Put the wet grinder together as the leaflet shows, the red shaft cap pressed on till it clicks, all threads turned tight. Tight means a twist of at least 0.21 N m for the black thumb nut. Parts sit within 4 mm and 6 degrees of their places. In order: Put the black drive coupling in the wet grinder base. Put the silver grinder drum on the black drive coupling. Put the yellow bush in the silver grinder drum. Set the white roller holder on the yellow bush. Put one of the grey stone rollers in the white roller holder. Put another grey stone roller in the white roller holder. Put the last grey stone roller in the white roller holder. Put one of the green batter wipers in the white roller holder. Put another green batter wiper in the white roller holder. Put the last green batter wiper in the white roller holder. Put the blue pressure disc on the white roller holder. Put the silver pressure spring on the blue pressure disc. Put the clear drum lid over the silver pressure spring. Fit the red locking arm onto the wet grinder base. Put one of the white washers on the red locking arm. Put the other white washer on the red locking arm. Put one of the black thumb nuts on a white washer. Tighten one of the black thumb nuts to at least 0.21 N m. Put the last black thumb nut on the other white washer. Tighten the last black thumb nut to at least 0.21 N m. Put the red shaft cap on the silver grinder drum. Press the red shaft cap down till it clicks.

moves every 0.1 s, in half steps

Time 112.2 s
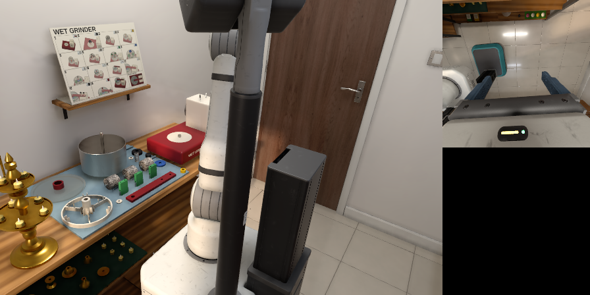C529 R524626529500600500554500584110e504539444

hold
B500500498
B500500492
B500500483
B500500471
R502500500 B500500459
B500500448
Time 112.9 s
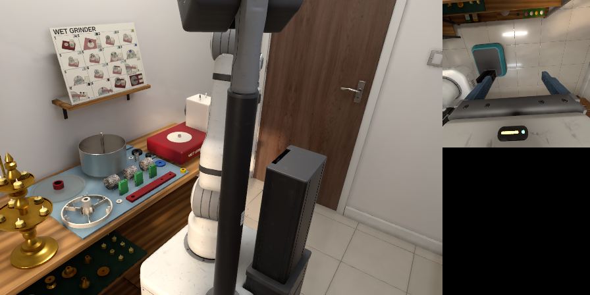C529 R529626529500600500557500582110e505539444

B500500436
R502500498 B501500427
B501500417
B500500408
B500501399
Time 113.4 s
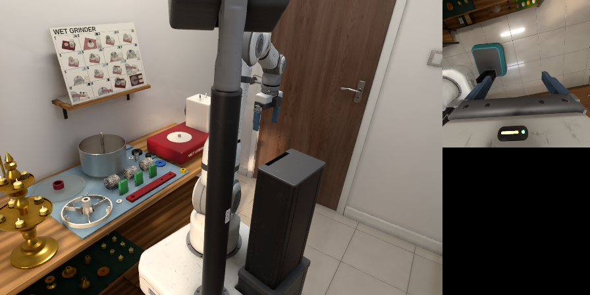C529 R549626524500600499570500571110e510539444

R502500498 B500500391
R502500500500502500500 B501500386
B500501382
B500501380
B501499376
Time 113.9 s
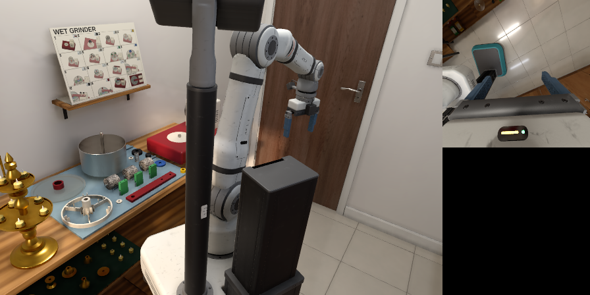C529 R578626508500600500588500548110e519539444

B501501374
B498504377
B501500381
B502499383
B499505392
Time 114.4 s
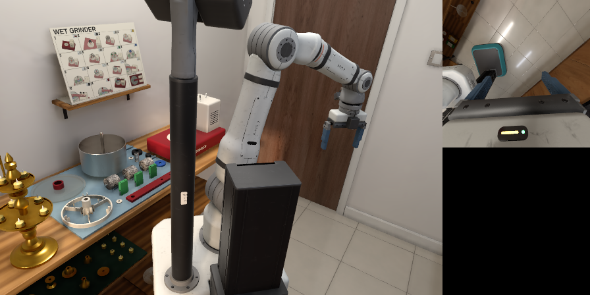C529 R607627484499600499599501517110e528539440

B499503395
B502499403
B499503409
B499505414
R489492494 B502501423
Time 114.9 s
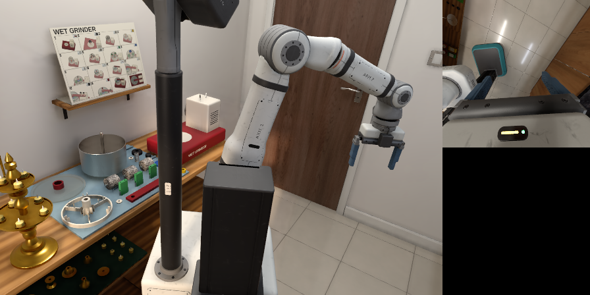C529 R618625453500600500599500489110e534539434

B502502429
B500505439
B501503447
R502500502500498500500 B502502455
B501504465
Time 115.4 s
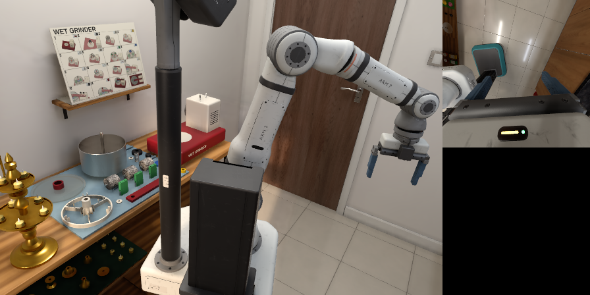C529 R626627437499600500597501474110e537539430

B501504475
R498498502 B503503484
B508504490
B516504492
B524504492
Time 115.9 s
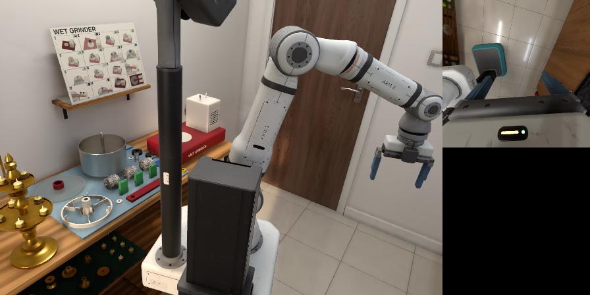C529 R626626436500600500596500472110e539539432

B532503492
B539503490
B546502489
B551502489
B555501489
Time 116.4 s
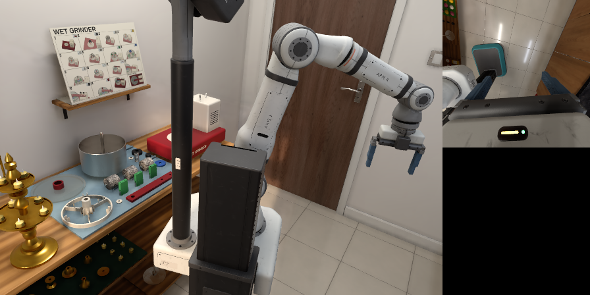C529 R632626455500600500596500472110e544539451

B557501488
B558500488
B559500488
B558499488
B555499488
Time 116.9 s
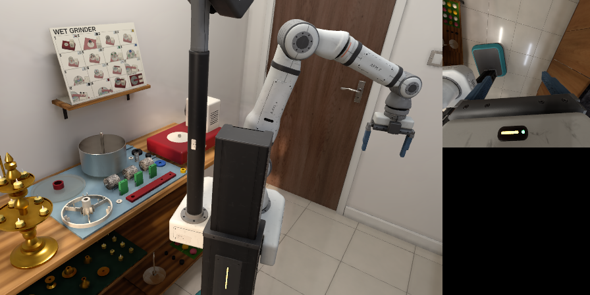C529 R640626483500600500596500472110e552539479

B550499488
B545498487
B539498487
B532498489
B524497491
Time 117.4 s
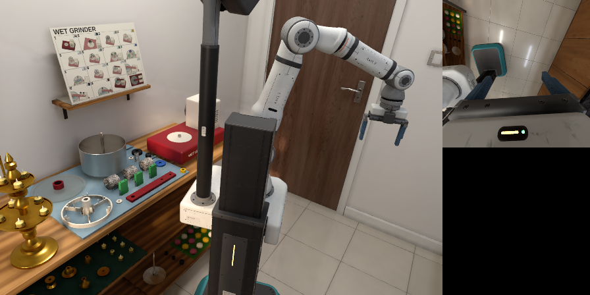C529 R646626503499600500596500471110e558539499

B515497492
hold
hold
hold
B500500505
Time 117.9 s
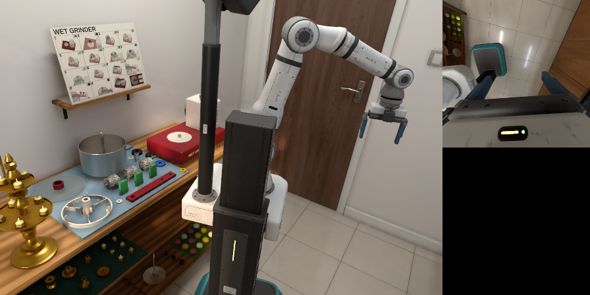C529 R647626505500600500596500470110e559539503

B500500518
B500500538
R500500502 B500500560
B499500578
R499500504 B499500587
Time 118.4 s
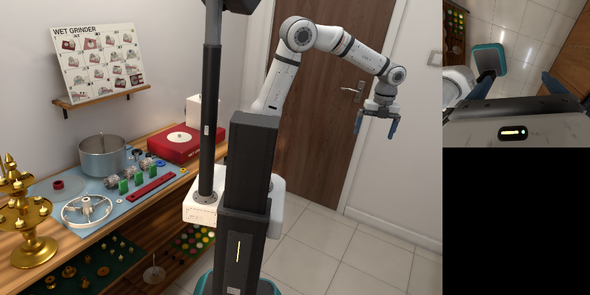C529 R645626516500600500598500479110e558539505

B499500588
B501501579
B501500563
B500499542
R503500496 B501499531
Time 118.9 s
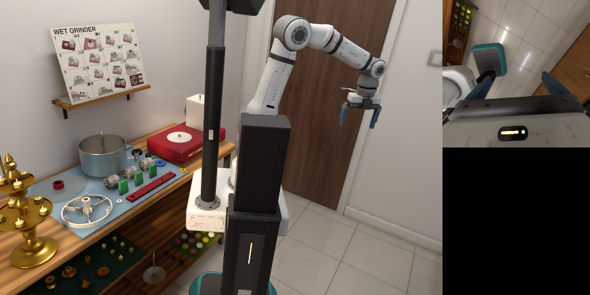C529 R638626535500600500600500497110e554539509

B503500531
R500500500 B505499540
B507499553
B508499567
B510500581
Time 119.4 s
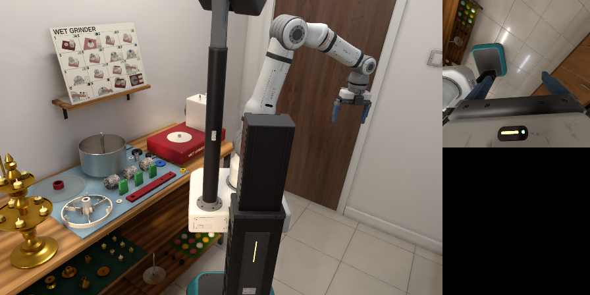C529 R633626547500600500600500506110e552539513

R498500502 B511500593
B512500604
B512500613
R500500500500498500500 B512500621
B513501625
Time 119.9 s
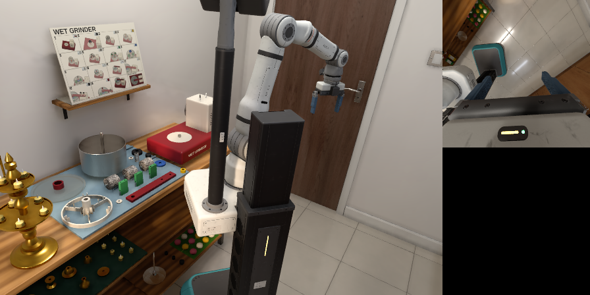C529 R616626575499600500595501530110e545539523

B514501625
B512499621
B512501613
B512503603
B509500592
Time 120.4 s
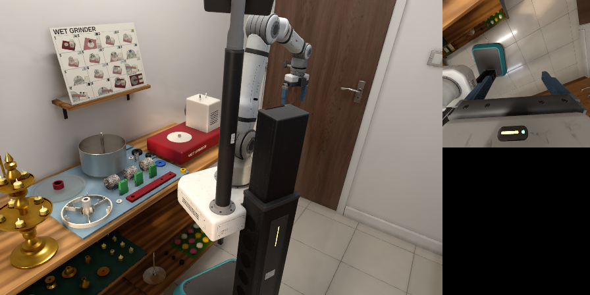C529 R585626601500600499583500556110e534539530

B508502579
B509504561
R490498500 B505502546
R508500499500502500500 B502502531
hold
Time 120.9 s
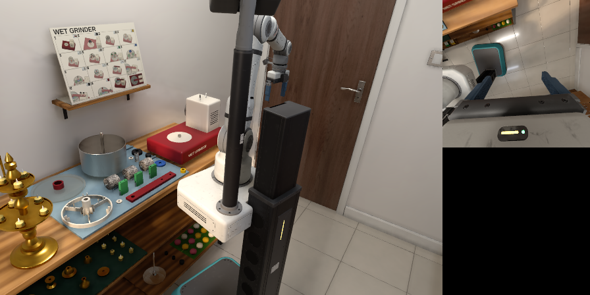C529 R570626611500600499573501568110e528539533

R496498499
R500500500
hold
hold
hold
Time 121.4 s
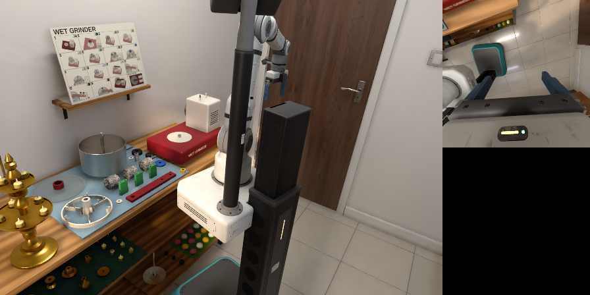C529 R569626611500600499573500569110e528539533

hold
hold
hold
hold
R474506500500502500500 B500500500
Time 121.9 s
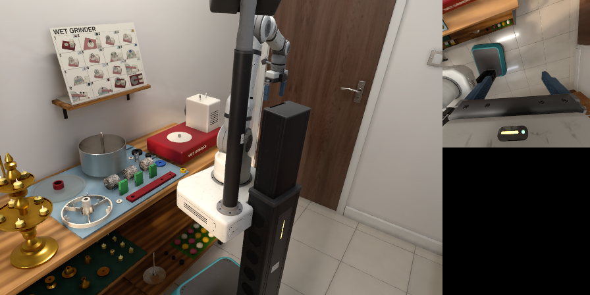C529 R568626612500600499573500568110e528539534

R445512499502506500500
R413520497502508502500
R397524496502510502500
R389530495502512502500
R385530496504512503500
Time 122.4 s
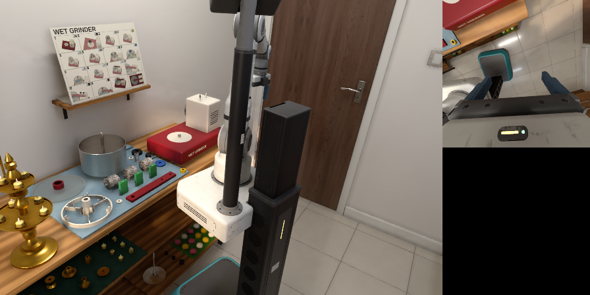C529 R545632611499600501578500562110e522537528

R385530496504512503500
R387530497503510505500
R387530497503510505500
R385530496504512503500
R385532496504512503500
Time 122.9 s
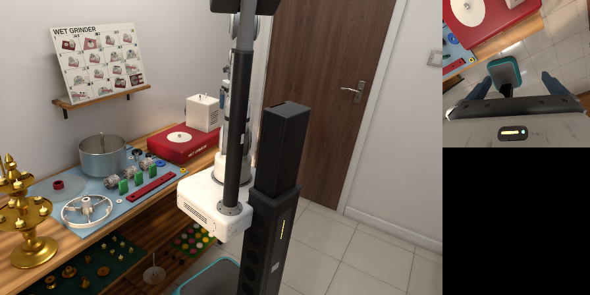C529 R517640609498600504584499554110e518537525

R385532496503512505500
R387534497501512504500
R387538497502512502500
R387542497504510503500
R389544497504510503500
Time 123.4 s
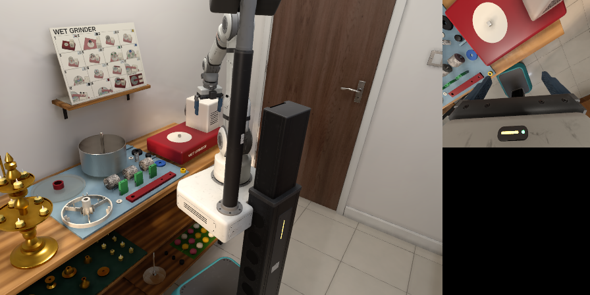C529 R488649608497600507589499546110e513538530

R391546497503510505500
R391548497501510504500
R391548497502512502500
R391548497504512503500
R391548499504510503500
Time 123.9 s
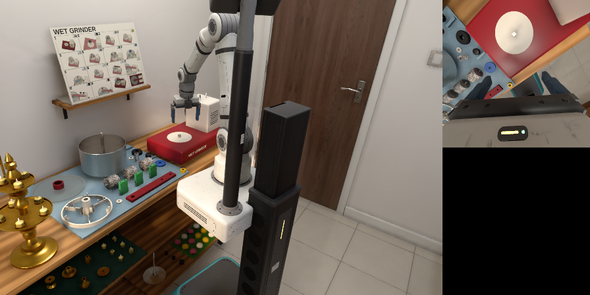C529 R461661607497599510593500537110e502541541

R391548499504510503500
R391548499504510503500
R393548498504510503500
R399546497502510502500
R409544496502510502500
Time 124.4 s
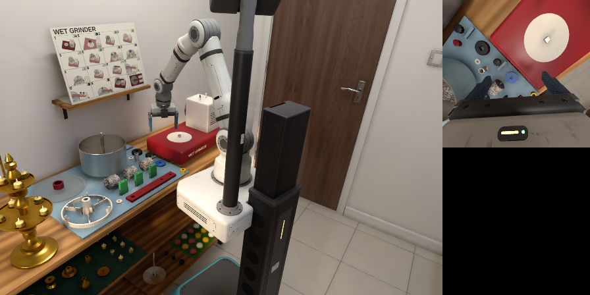C529 R435673606497599512596500528110e485549550

R427534498502508502500
R449524499
R474512500502502500500
hold
hold
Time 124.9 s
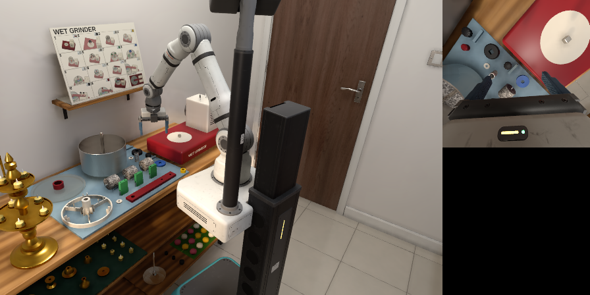C529 R426677605497599513597499525110e476554553

hold
hold
hold
R483514507500502502490
R463532514502504502477
R444548519502506500500
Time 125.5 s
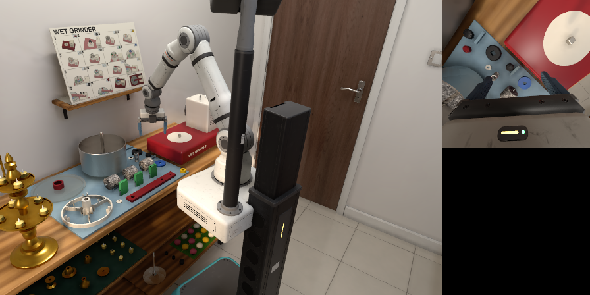C529 R423680607496599514597500524103e473556555

R436552517502506500471
R431552512502506500500
R434556509504506501485
R439562514504506501500
R450564520
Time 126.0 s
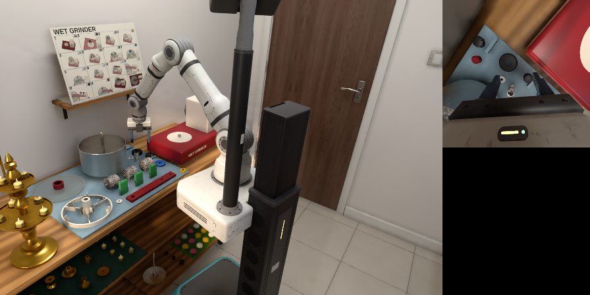C529 R407694610497599516598500518070e459570561

R466556522502502502500
R479542519
R490522512
hold
hold
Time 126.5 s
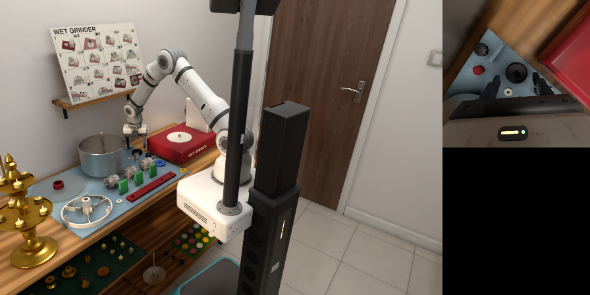C529 R401704614497599517598500517070e454578565

hold
hold
R500510500
R500522500500502500500
R500532502
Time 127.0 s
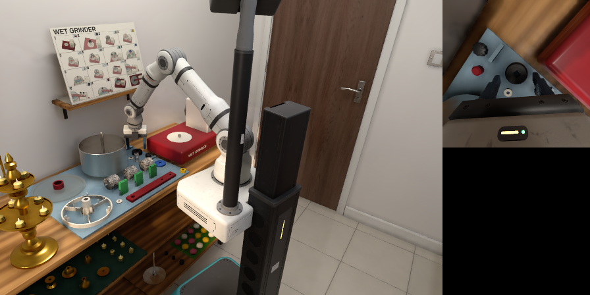C529 R401705614497598517599500517070e453579566

R499536504
R499530506
R501524504
R500512502
hold
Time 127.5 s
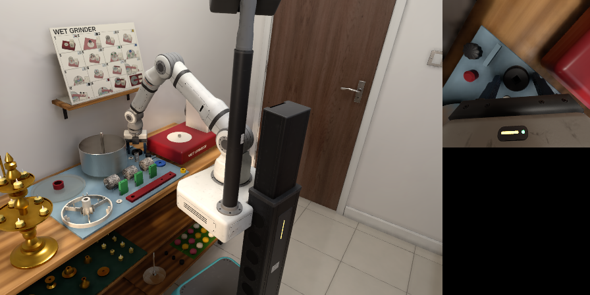C529 R401712615497598517599500517070e451584568

R500502500
R500502500500500500460
R500502500500500500460
R500502500500500500460
R498502500500500500460
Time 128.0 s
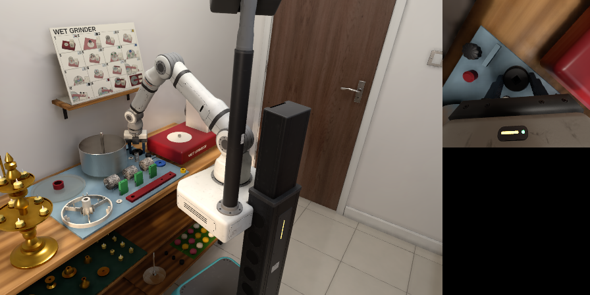C529 R401712615497598517599500517055e451584568

R498502500500500500490
R500502500500500500490
R500502498500500500490
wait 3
R500502500
hold
hold
R500478500
R502450498
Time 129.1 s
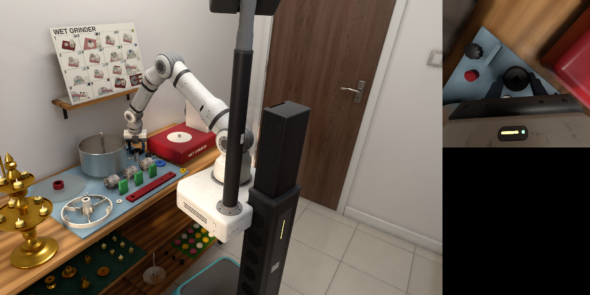C529 R401710615497598517599500517054e451583567

R511416494500498500500
R522400490500496500500
R539404497500492500500
R558422504500490500500
R580448520500490500500
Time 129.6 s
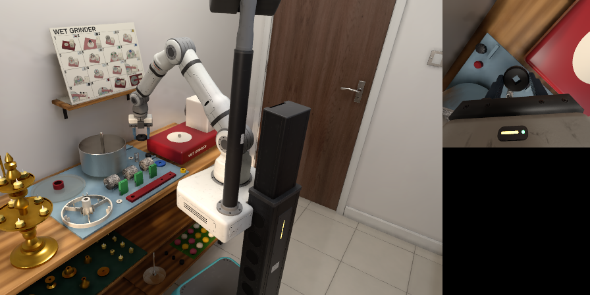C529 R410688615496598517597500522054e462568562

R594466531500490500500
R605480538500488500500
R607486541500488500500
R607490541500488498500
R605492540500488498500
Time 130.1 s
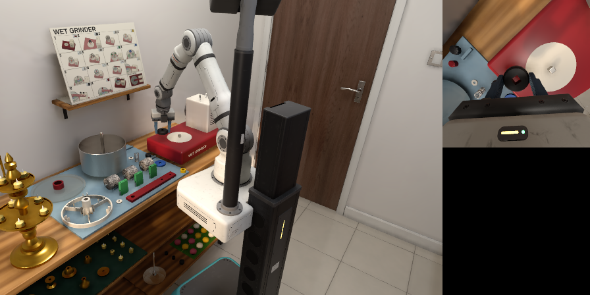C529 R436684625494598517595500532054e478559564

R599496537500488498500
R590498534500490500500
R570502528500492500500
R549502521500494500500
R525502510
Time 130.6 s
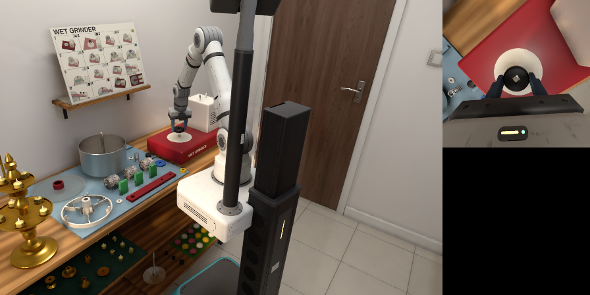C529 R454684632493598516592501539054e488557568

R510500504
R500500500500500498500
hold
hold
hold
R500510498
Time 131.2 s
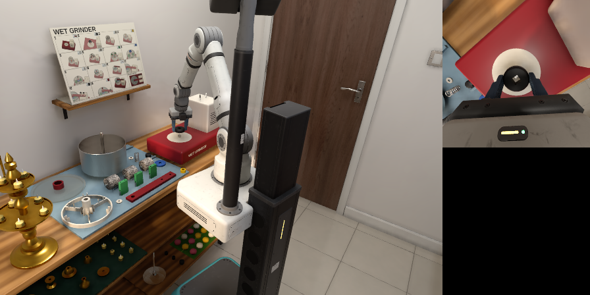C529 R455684632493599516592500539054e488557568

R499522496500498500500
R499528496
R499526496500498500500
R501522496
R500520498
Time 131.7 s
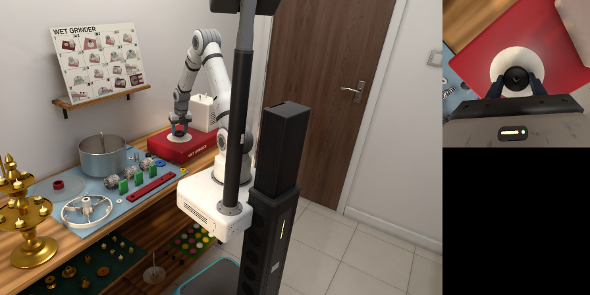C529 R454690631493599516591500541054e487560571

R500518500
R498520498
R498514498
hold
hold
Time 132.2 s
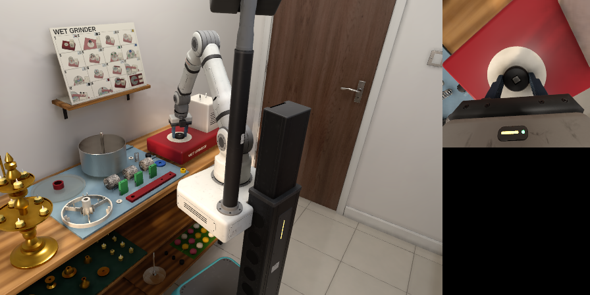C529 R454693632493598516591500541054e486561573

R498502498498500500510
R498502498498500500509
hold
hold
hold
hold
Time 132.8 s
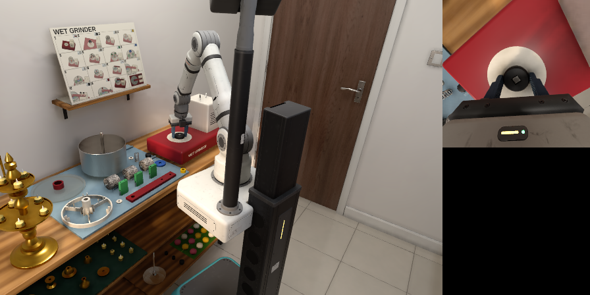C529 R454693631493599516591500540061e486561573

R500502498
hold
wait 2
R500476498
R497448495500500500496
R482424487
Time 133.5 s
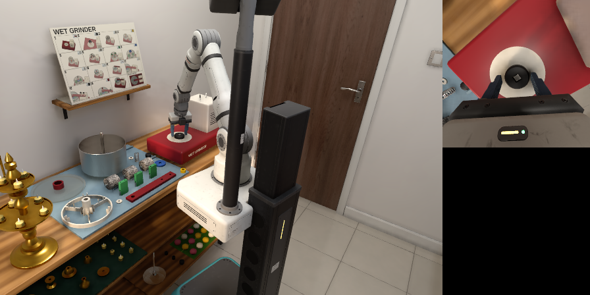C529 R454689631493599515591500541063e487559570

R466424472502500502492
R443434456504500503500
R425446438504500501495
R413456430504498501500
R411466430504498503496
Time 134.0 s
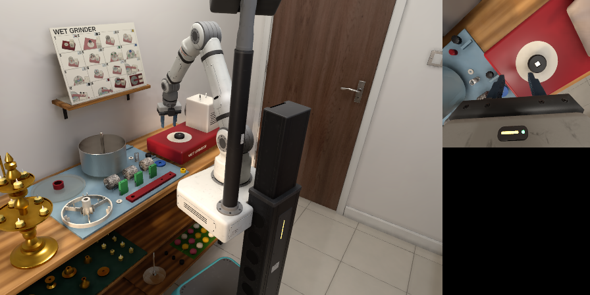C529 R439673619492598518591499541050e485551556

R411472430
R409474427504500503496
R407476427
R409478427504500503496
R409480429504500503500
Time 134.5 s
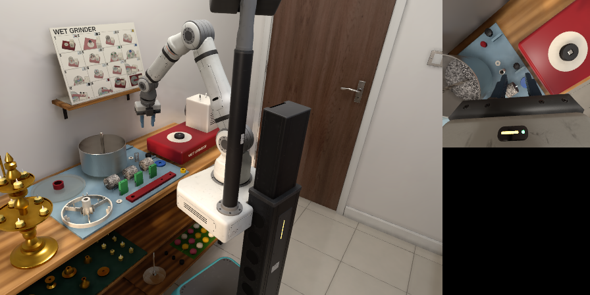C529 R417667601491597522591500541038e478549545

R409482427504500503500
R409482427504498503500
R409482427504498503500
R409482427504500503500
R409482427504500503497
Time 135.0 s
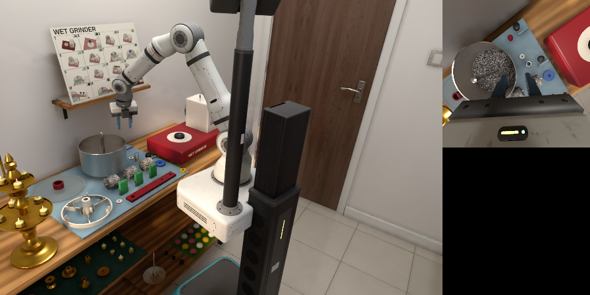C529 R394662583489596525591500541038e469552537

R414484432504500503500
R421486440504498503500
R437490453
R455494466
R479496482
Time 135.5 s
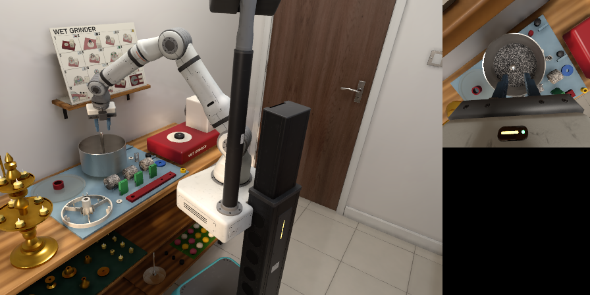C529 R376659569488595528591499542035e460556531

hold
R500500500
hold
R500500500502500500500
hold
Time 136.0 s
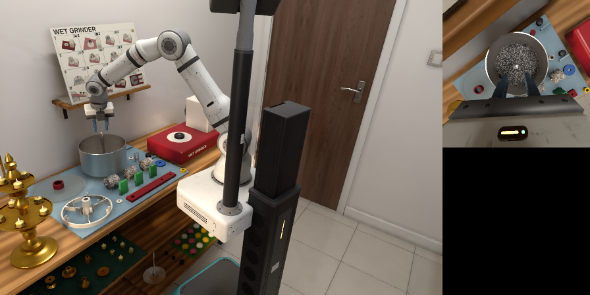C529 R375659568487595528591499542035e460556531

hold
hold
R497512506
R494526509
R492540513
R492544513
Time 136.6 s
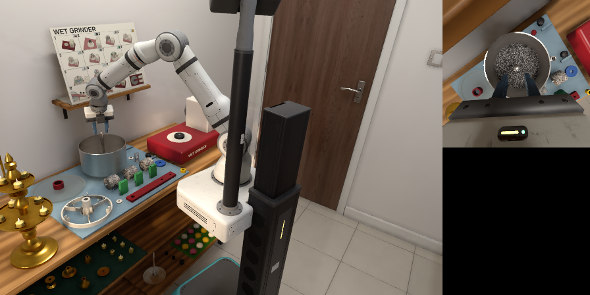C529 R374663570487595528591499542035e457558532

R492544513
R494544513
R494544513
R496544513
R496542511
